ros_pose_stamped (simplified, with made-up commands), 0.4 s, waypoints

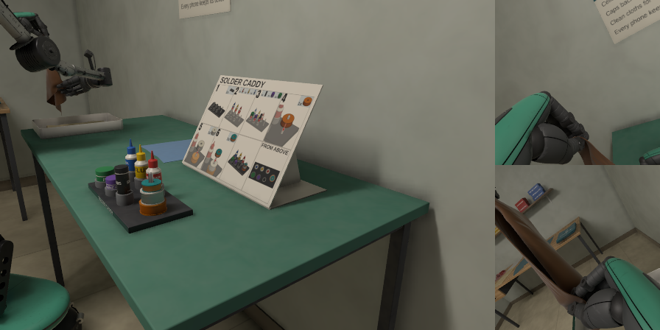R 490 -61 196, -46 84 -28, 87 49 1, 0, tips 14 42 124, 21 51 126, 3 47 125, -13 47 122, -27 49 110. L 508 -9 391, 44 -40 -80, -76 30 -57, 0, tips 11 -44 124, 21 -49 125, 4 -51 127, -12 -47 122, -28 -49 109. Base. Camera -794 -1180 334, 93 22 -30, 24 -97 0
right_pose: {position: {x: 0.4898, y: -0.0608, z: 0.1964}, orientation: {x: -0.403, y: -0.693, z: -0.307, w: 0.513}}
right_gripper: {position: 0.0000}
right_thumb: {thumb_x: 0.0145, thumb_y: 0.0420, thumb_z: 0.1245}
right_index: {index_x: 0.0211, index_y: 0.0506, index_z: 0.1257}
right_middle: {middle_x: 0.0026, middle_y: 0.0466, middle_z: 0.1252}
right_ring: {ring_x: -0.0128, ring_y: 0.0470, ring_z: 0.1219}
right_little: {little_x: -0.0272, little_y: 0.0486, little_z: 0.1096}
left_pose: {position: {x: 0.5084, y: -0.0087, z: 0.3913}, orientation: {x: -0.506, y: 0.803, z: -0.303, w: 0.081}}
left_gripper: {position: 0.0000}
left_thumb: {thumb_x: 0.0112, thumb_y: -0.0438, thumb_z: 0.1235}
left_index: {index_x: 0.0211, index_y: -0.0488, index_z: 0.1252}
left_middle: {middle_x: 0.0040, middle_y: -0.0505, middle_z: 0.1272}
left_ring: {ring_x: -0.0123, ring_y: -0.0472, ring_z: 0.1219}
left_little: {little_x: -0.0280, little_y: -0.0493, little_z: 0.1091}
base: {forward: 0.0000, left: 0.0000, turn_left: 0.000}

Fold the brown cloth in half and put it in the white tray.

right_pose: {position: {x: 0.4961, y: -0.0778, z: 0.2069}, orientation: {x: -0.401, y: -0.723, z: -0.298, w: 0.478}}
right_thumb: {thumb_x: 0.0195, thumb_y: 0.0774, thumb_z: 0.1051}
right_index: {index_x: 0.0189, index_y: 0.0290, index_z: 0.1149}
right_middle: {middle_x: 0.0047, middle_y: 0.0366, middle_z: 0.1193}
right_ring: {ring_x: -0.0128, ring_y: 0.0475, ring_z: 0.1219}
right_little: {little_x: -0.0271, little_y: 0.0494, little_z: 0.1095}
left_pose: {position: {x: 0.5039, y: -0.0090, z: 0.3880}, orientation: {x: -0.536, y: 0.784, z: -0.299, w: 0.089}}
left_gripper: {position: 0.0002}
left_thumb: {thumb_x: 0.0194, thumb_y: -0.0763, thumb_z: 0.1060}
left_index: {index_x: 0.0188, index_y: -0.0288, index_z: 0.1151}
left_middle: {middle_x: 0.0050, middle_y: -0.0368, middle_z: 0.1192}
left_little: {little_x: -0.0279, little_y: -0.0496, little_z: 0.1091}
